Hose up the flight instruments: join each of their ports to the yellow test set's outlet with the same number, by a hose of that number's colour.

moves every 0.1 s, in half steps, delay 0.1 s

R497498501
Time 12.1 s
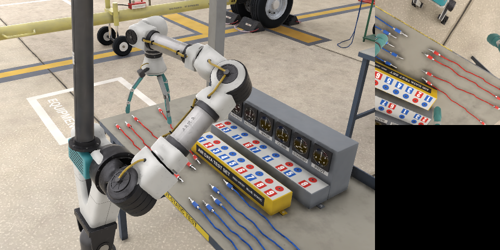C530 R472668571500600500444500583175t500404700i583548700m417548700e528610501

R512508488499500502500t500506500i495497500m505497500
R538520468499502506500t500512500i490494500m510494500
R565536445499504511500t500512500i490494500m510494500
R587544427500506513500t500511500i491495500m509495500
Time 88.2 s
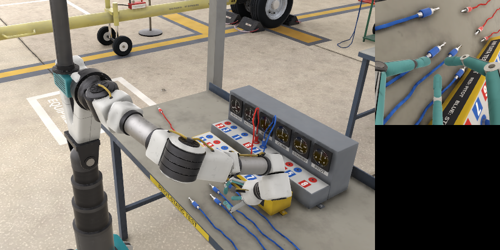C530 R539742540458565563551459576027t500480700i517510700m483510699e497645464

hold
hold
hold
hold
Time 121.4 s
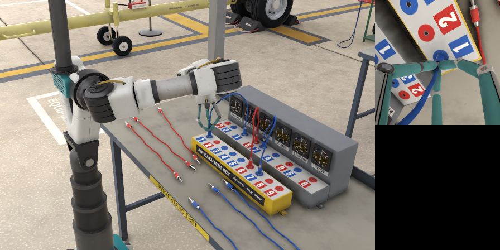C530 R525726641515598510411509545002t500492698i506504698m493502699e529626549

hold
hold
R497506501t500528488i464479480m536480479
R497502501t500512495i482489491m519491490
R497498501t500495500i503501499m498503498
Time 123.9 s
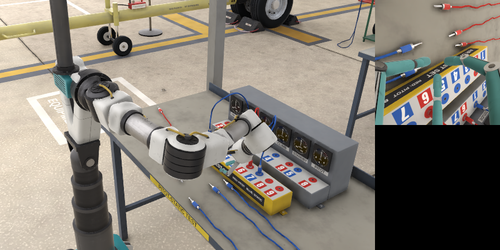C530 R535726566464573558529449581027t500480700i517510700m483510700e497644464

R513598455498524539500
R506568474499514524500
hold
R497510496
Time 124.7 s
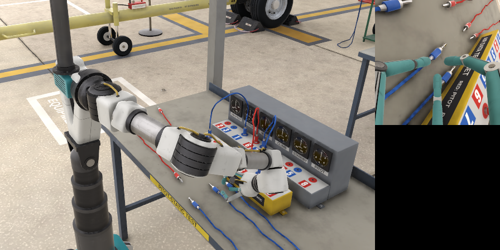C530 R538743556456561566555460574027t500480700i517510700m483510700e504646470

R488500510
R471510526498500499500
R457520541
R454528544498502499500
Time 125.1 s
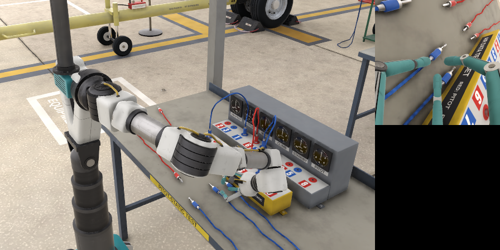C530 R537744558456562565555461574027t500480700i517510700m483510700e504646470

R461532539498502499500
R474534525
R484530514
hold
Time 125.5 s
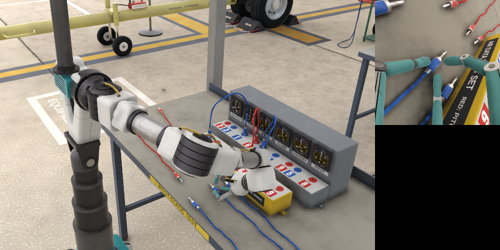C530 R531749564456562565555461574027t500480700i517510700m483510700e505647471

hold
R496504503
Rt500497501m498499500
Rt500496502
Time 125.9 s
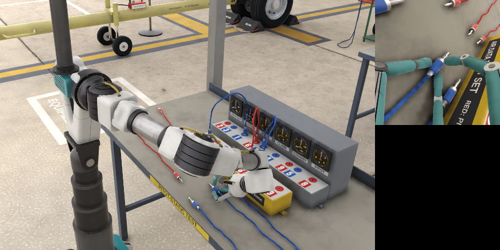C530 R530751565456562565555461574024t500483698i517510700m484510699e506648472

Rt500499502i498499500m500498501
Rt500502501i495498500m503497501
Rt500503501
Rt500504500i495497500m504496500
Rt500498501i496497500m500499500
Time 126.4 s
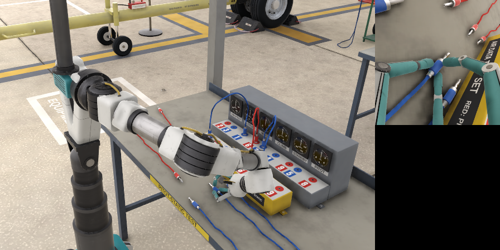C530 R530751565456562565555461574017t500486699i513508700m487509700e506648473

Ri496497500
Rt500502500i497498499m504496499
Rt500506498i493496496m509492496
Rt500508497i491495495m512491495
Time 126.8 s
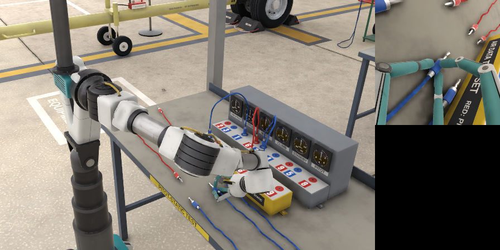C530 R530751565456562565555461574014t500487699i510505700m487509700e506648473

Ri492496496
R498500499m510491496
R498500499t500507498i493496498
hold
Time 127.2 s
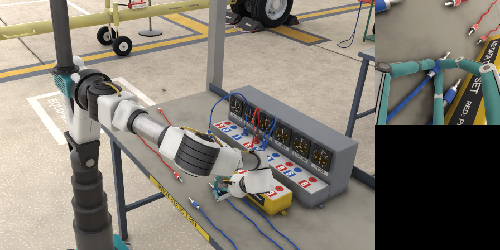C530 R530751565457562565555461574011t500488698i509505698m489509699e506648473

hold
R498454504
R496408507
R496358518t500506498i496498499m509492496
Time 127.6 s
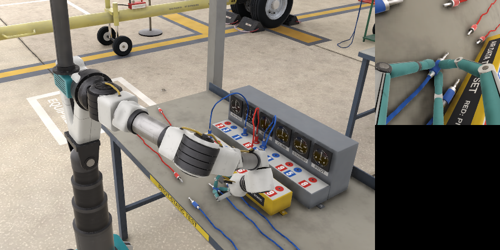C530 R530749565456562565555461574010t500488699i507504698m489509700e505648472

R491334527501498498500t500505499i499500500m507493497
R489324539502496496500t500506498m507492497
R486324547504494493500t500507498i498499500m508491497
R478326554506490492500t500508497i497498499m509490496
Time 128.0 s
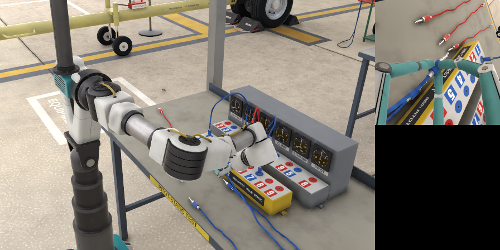C530 R529719571457563565553460574010t500488699i507504698m489509700e497644464

R466330559508488488500i496498499
R450340569511486487500t500509497m510490495
R434352579512484484500t500508498i497499499
R416366588513482482500
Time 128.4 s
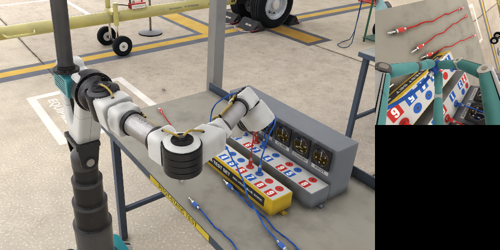C530 R523692582457563565544452576010t500488699i507503698m489509699e497642464

R404378595514480480500m509489496
R395388600517478479500
R389394603517478479500
R386400604518478478500e538452545
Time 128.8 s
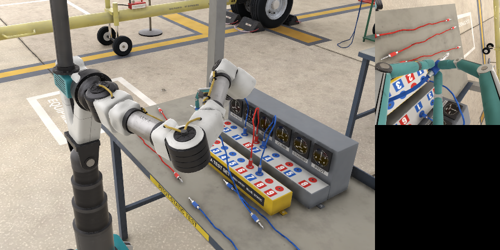C530 R507673598457563565529442576010t500488699i506503698m488508700e502638468

R383402605518476478500e544442555
R383404605519476476500e544430564
R383404605519476476500i499499500m509489495
R383406605520474474500
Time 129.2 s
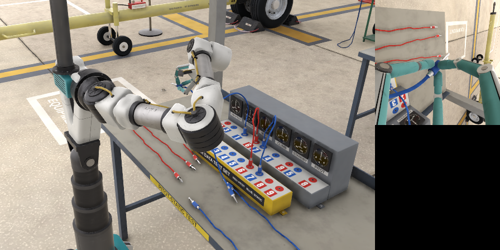C530 R491659613457563565513433573010t500488699i506503698m488508700e508630476

R385406606520474474500e541420598
R382414611521470470500e536414612
R391428616524468465500e530416620
R424484612521464453500e525432622
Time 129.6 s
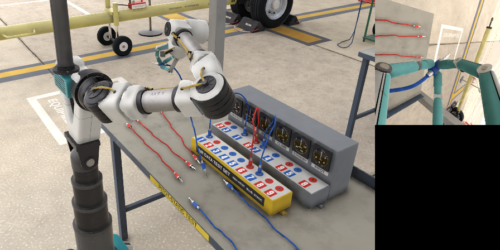C530 R473645631457563565490426566010t500487699i507503698m488507699e516616494

R468546600516462441500e522454614
R515604574505468436500e518478589
R547632550498474437500e517498569
R564646529493480438500e515506556
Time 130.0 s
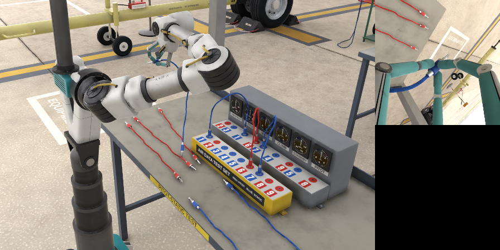C530 R469653647466572561454431556010t500487699i507503698m488507699e520605514

R571650519487484440500e514508558
R573652519483488440500e513506569
R574652521478492440500
R581648527476494441500
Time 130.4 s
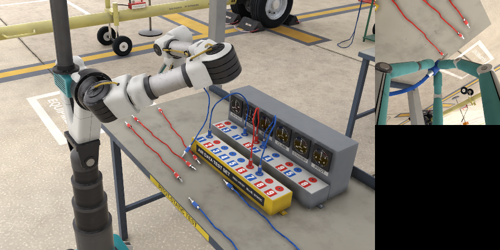C530 R483679650487584552429455554010t500487699i507503698m488507699e523606525

R586640534476498441500
R596628545475500443500e500518625
R608614558476504446500e492520634
R622592569477506448500e483520632
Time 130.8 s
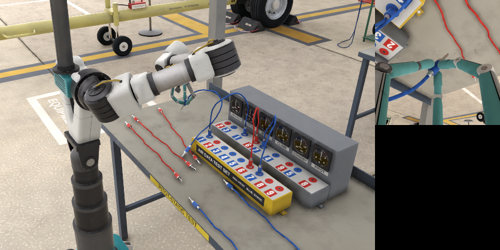C530 R502705656518591537418492557010t500487699i507503698m488508699e524609550

R633574575478508454500e479524624
R643554576482508460500
R650540567485508468500
R648528531490506475500
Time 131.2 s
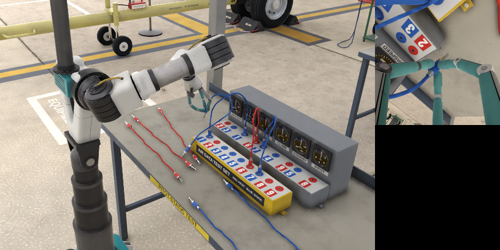C530 R524715666538589526421516560010t500487699i507503698m488508699e521612565

R640522491493506483500e518540487
R622518460e531546451
R600514451t500506498i501500500m506492497
R564510465
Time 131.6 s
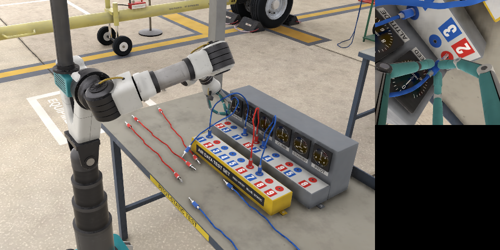C530 R547719665546586521425526561010t500487699i507503698m488508699e523618567

hold
R506498496501500498500t500507497m507492497
Rt500507498i496499499m508493497
R497498501501500498500t500505499i500501500m505494498
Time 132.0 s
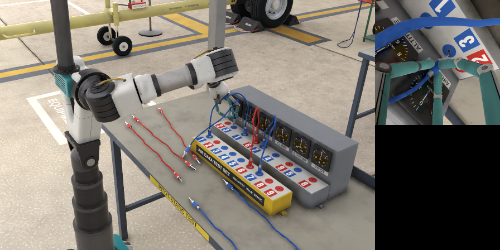C530 R553721661547586522425526561011t500488699i508504698m488508700e525621562

R497498501t500505499i499500500
Rt500506498i499499499m507493497
Ri498498499
hold
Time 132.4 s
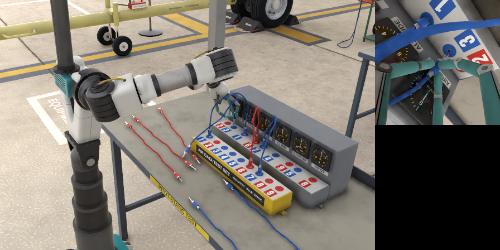C530 R553721661547585522425526561010t500488699i507504698m488508700e525621562

R494504499501500494500
R493514496504498484500e506528501
R491516496503498481500i497499499m508494497e508532497
R493512496503498486500
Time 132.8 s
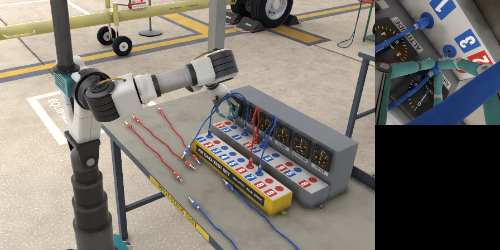C530 R553722661551583523426529561010t500488699i507503698m488508700e525622562

hold
hold
hold
R496498500
